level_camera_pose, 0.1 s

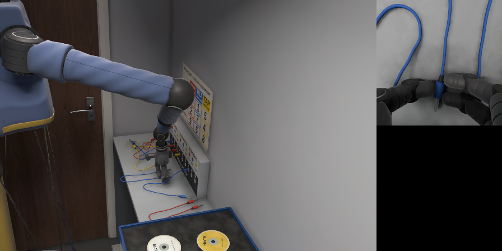R -67 1140 1637, 6 100 1, -26 1 97, 10, tips 0 -17 159, 15 16 160, -15 15 160. Base. Camera 1144, 3 45 89, 100 -6 0
R483785659506600501474501597010t500500500i500500500m500500500 B500500500

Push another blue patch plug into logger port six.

R484785659506600501474501596003t500505497i500497498m500495498
